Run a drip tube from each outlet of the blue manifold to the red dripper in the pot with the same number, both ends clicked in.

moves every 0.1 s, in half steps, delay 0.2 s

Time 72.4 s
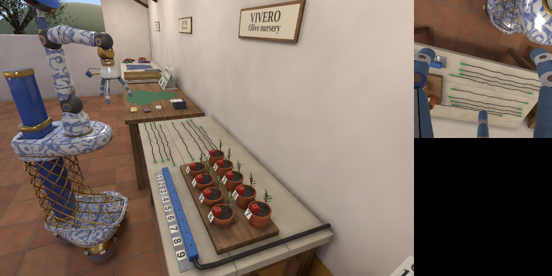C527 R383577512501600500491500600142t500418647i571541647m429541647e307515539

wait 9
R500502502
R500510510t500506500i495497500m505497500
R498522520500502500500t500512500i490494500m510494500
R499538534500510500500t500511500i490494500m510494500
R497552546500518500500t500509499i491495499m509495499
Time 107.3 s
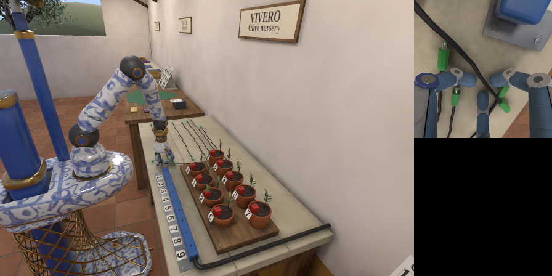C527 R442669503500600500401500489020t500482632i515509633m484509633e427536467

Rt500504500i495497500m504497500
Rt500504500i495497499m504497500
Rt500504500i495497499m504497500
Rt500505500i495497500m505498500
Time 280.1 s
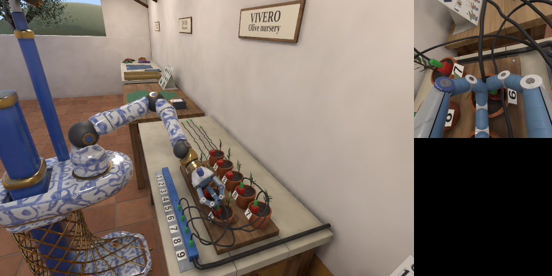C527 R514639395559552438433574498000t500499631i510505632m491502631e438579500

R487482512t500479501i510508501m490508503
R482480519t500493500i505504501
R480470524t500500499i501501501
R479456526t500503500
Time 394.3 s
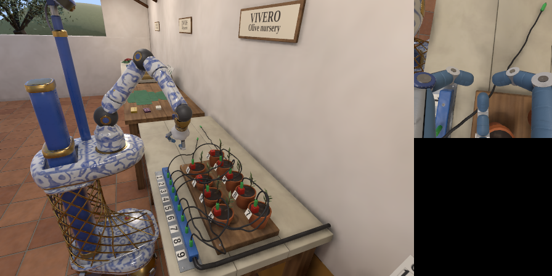C527 R467634507473589537595519524030t500477633i520512633m480511633e426533516

R527506598476422480500
R524506599482422474500
R523506597487424472500e458498553
R524506595494424470500e461496541
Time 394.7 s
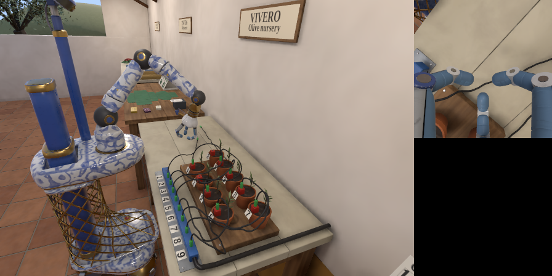C527 R472635526474596507573515567030t500477633i520512633m480511633e419534531

R525508596503422471500e467494526
R524508595509420476500e481498516
R525508595511420483500
R528508601508420490500
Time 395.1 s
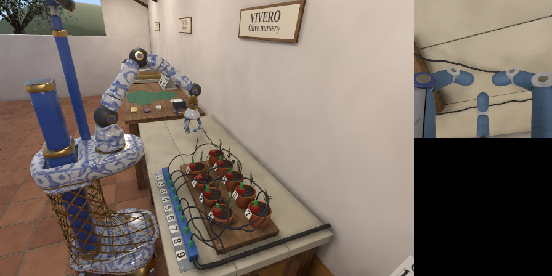C527 R479637547494600497523504597030t500477633i520512633m480511633e413534538

R531510604505422498500
R532520607504434501500
R531532604502450501500
R524546582503470499500
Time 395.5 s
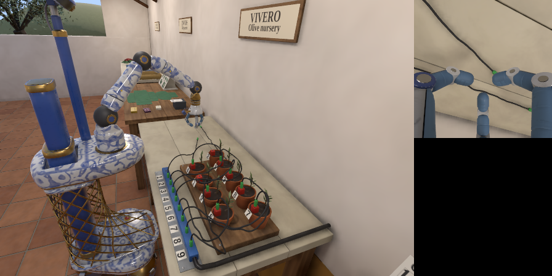C527 R486639570499600499466500594030t500477633i520512633m480511633e418541544

R516556553503486499500
R510550525e515538523
R505536508
R502518501
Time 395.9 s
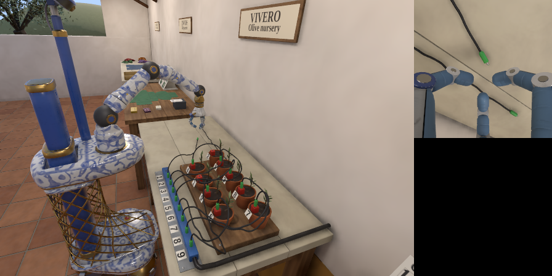C527 R490650584500600499452500587030t500477633i520512633m480511633e424553551

hold
hold
hold
R498510493
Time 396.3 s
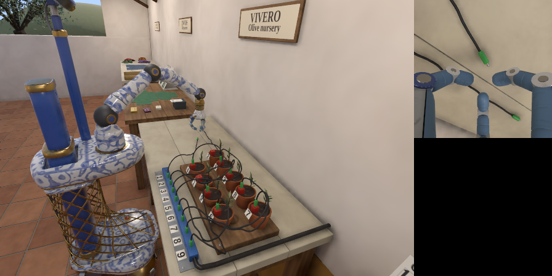C527 R490652584500600500452500588030t500477633i520512633m480511633e425554552

R497522486
R498536478
R497546473
R498544478
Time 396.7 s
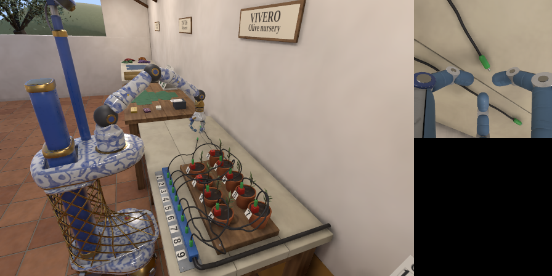C527 R489657581500600500452500588030t500477633i520512633m480511633e425555551

R497538486
R497536490
R500532496
R501526498
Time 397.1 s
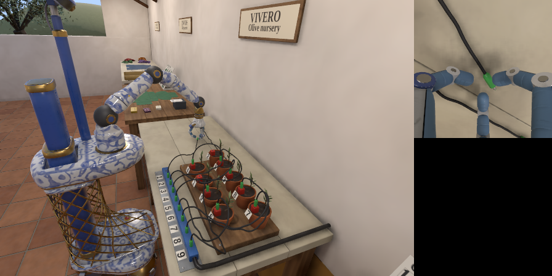C527 R489667578500600500452500588030t500477633i520512633m480511633e428558551

R500520500
R500510500
Rt500504500i496498500m504498500
Rm503498501
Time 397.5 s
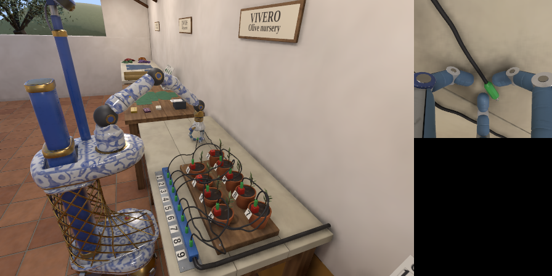C527 R489670578500600500452500588030t500477632i520512632m481511632e429560552

Ri497498501m503498501
Rt500503501i497498501m503498501
Rt500503501i497498501m503498501
Rt500503501i497498501m503498501
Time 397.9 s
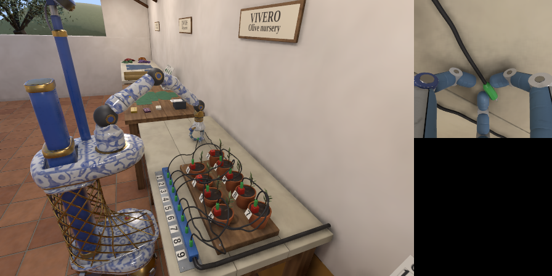C527 R489670578500600500452500588022t500481632i516510632m484509632e429560552

R498508499t500503501i501500501m503498501
Rt500503501m499501501
Rt500504501
Rt500504501
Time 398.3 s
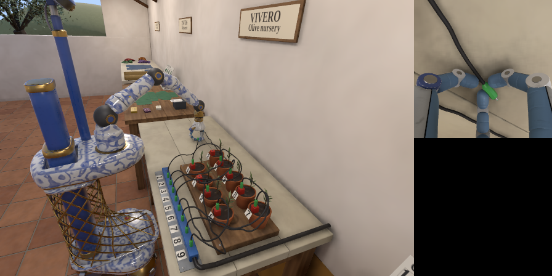C527 R489670578500600500452500588016t500485632i515508632m486508632e429559552

Rt500504501
Rt500504501
Rt500504501
Rt500504501
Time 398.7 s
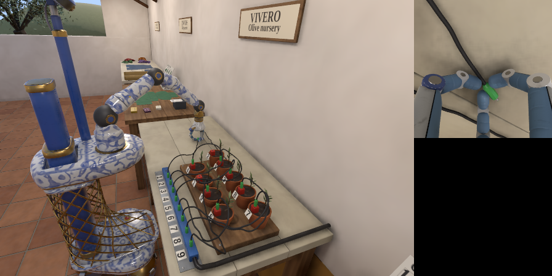C527 R489670577500600500452500588014t500490632i515509632m486509632e429559552

Rt500504501
Rt500504501
Rt500504501
Rt500504501
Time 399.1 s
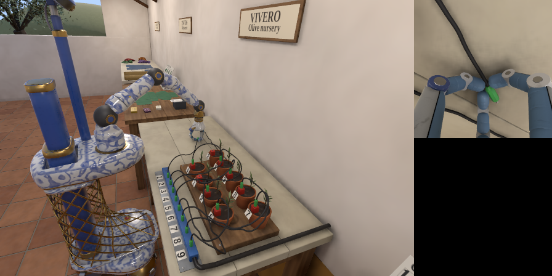C527 R489670577500600500452500588010t500496632i515509632m486509632e429559552

Rt500501499i497498499m503498499
Rt500505496i491494495m509494495
Rt500509492i485491490m515491490
Rt500510493i486491490
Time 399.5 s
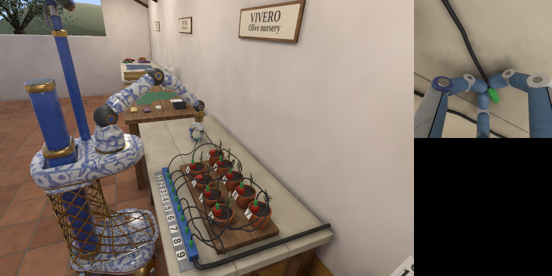C527 R489670578500600500452500588004t500499630i513508631m489506630e429560552

Rm511494492
Ri487491491
hold
hold
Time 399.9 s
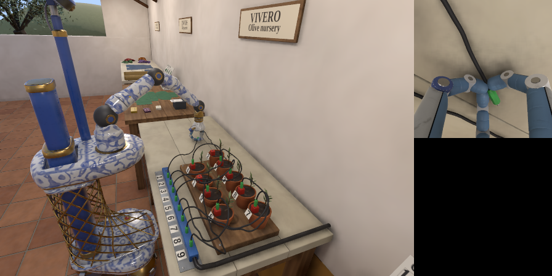C527 R489670577500600500452500588002t500499630i512509630m490505629e429560552

R501488503
R501466503
R500434500i486490490m511494492e479466494
R499410497t500507496i490492494m507496495e472456489
R498392493500498500500t500505497i492493495m506497497
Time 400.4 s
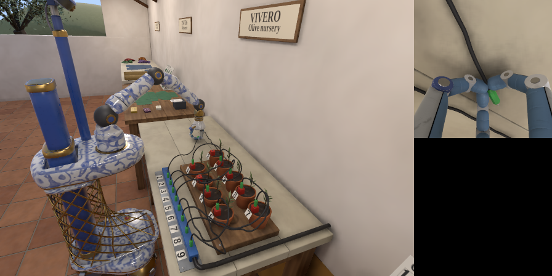C527 R489663578500600500452500588002t500499631i512509631m490505630e427555551

R495382481500496500500t500507495i490492493m508496495
R486390454499492502500t500509493i488491491m510495493
R478402429497488501500t500510493i487491490m511494492
R473412415491486501500t500511492i485490489m512493491
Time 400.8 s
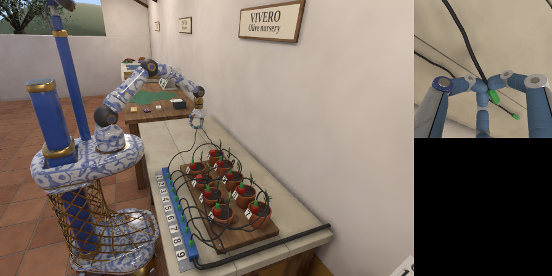C527 R488641574501600501450500587002t500499631i512509632m490505630e419542543

R469418409487484501500
R469420407481482499500
R469420407475482497500m513493490e446458462
R472422406471482497500i485489488
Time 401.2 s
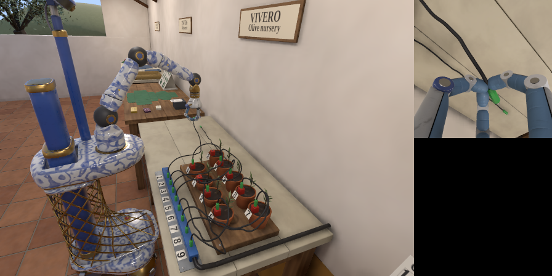C527 R481622555501600494440506580001t500500631i512509632m491505631e409528530

R475424403469480497500
R483430399470480495500
R491434396471482493500
R501440391471482491500
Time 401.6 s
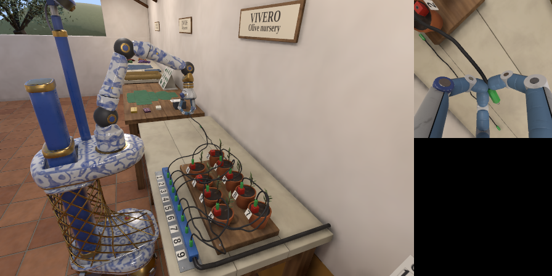C527 R475605533507597475430523568001t500500632i512509632m491505631e397520520

R510448386471482491500
R519456383472482489500
R526462383470480489500
R532466384471480487500
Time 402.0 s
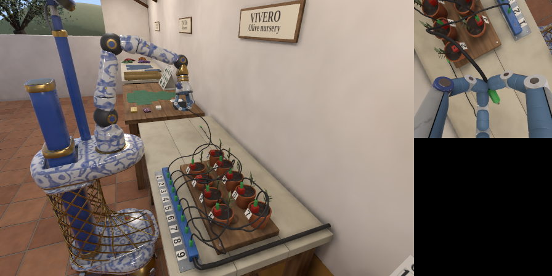C527 R476592508519589458424540551001t500500632i512509632m491505631e390516508

R539474387473482485500
R550490399475482486500
R559512418477482487500
R569540454478484485500
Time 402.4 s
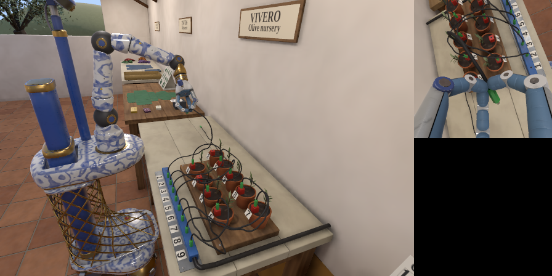C527 R484585483534577445423556531001t500500632i512509632m491505631e387516503

R575566490479484483500
R575584522479484483500e575534589
R571594543480484484500e579550607
R570594553484486485500
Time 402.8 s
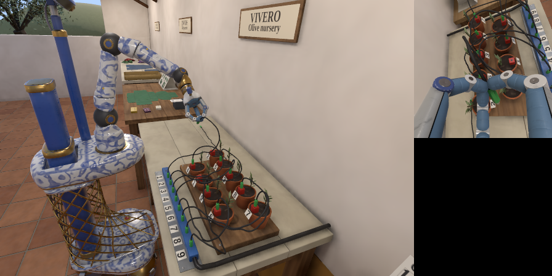C527 R502598476549562438427568510001t500500632i512509632m491505631e400520516

R564592550489490489500
R549584540496492494500
R532574527499494497500
R516558515
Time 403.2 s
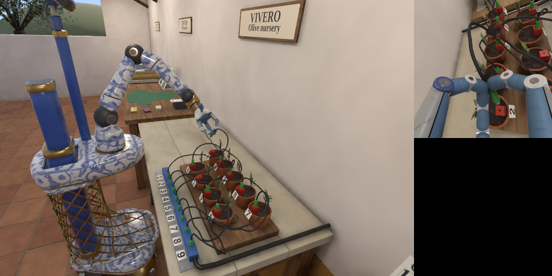C527 R514615485557552437432573500001t500500632i512509632m491505631e416534536

R506540507
R502520501501500498500
hold
R500502500
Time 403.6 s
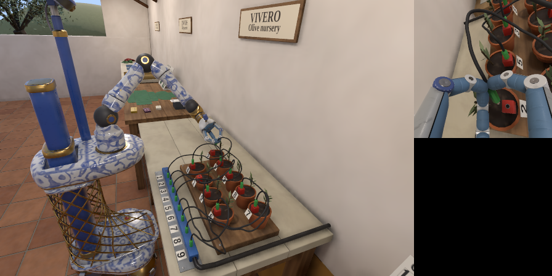C527 R518626488558552438433574498001t500500632i512509632m491505631e420541542

hold
hold
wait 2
R490506498t500516486i479486481m519490483
R482514495t500519482i475484475m523487477
